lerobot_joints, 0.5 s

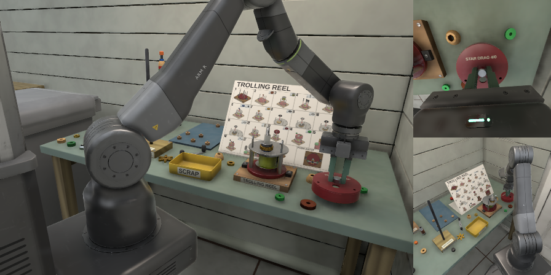R joints 23 48 75 0 57 -40, 551 -284 63, 0 0 -100, 29 -96 0, 20. Torso joints 362. Base. Camera -208 -483 417, 70 63 -33, 67 -74 2
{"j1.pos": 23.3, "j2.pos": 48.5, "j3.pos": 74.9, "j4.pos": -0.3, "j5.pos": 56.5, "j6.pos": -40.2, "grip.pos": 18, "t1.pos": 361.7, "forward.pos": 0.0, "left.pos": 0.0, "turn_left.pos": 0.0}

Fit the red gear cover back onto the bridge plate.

{"j1.pos": 21.1, "j2.pos": 38.8, "j3.pos": 72.5, "j4.pos": -0.2, "j5.pos": 68.6, "j6.pos": -38.1, "grip.pos": 0, "t1.pos": 361.8, "forward.pos": 0.0, "left.pos": 0.0, "turn_left.pos": 0.0}
